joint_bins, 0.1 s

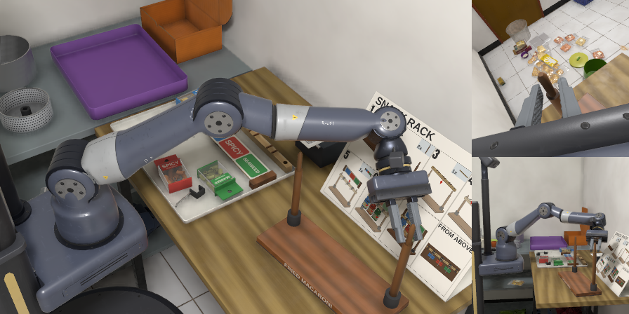R joints 44 65 27 -56 80 -94, 432 -609 238, -45 -70 -56, -84 54 -1, 24. Torso joints 451. Base. Camera -328 -943 1121, 50 55 -67, 74 -68 0

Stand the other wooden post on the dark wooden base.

128 128 128 128 128 128 56 128 128 128 128
